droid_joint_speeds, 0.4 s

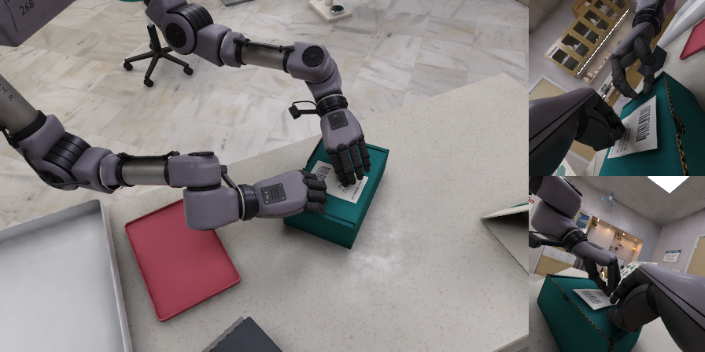R joints 14 -1 91 51 -45 -34, 629 -119 851, 42 51 -75, 76 25 60, 9, tips 18 38 123, 22 62 126, 5 61 125, -12 61 122, -31 63 110. L joints 43 -15 49 48 -56 -87, 694 -63 849, 42 -35 -83, -19 87 -46, 0, tips 13 -48 122, 21 -52 126, 5 -52 126, -11 -51 122, -29 -52 110. Torso joints 430. Base. Camera 728 -616 1487, -24 61 -75, 95 29 -6

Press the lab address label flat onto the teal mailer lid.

[0.00, 0.00, 0.00, 0.00, 0.00, 0.00, 0.77, -0.006, -0.010, 0.000, 0.000, 0.000, 0.000, 0.000, 0.000, 0.000, 0.000, 0.000, 0.000, 0.000, 0.000, 0.000, -0.14, 0.00, 0.31, -0.07, -0.46, -0.10, 1.00, 0.000, 0.000, 0.000, 0.000, 0.000, 0.000, 0.000, 0.000, 0.000, 0.000, 0.000, 0.000, 0.000, 0.000, 0.000, 0.000, 0.000, 0.000, 0.000]
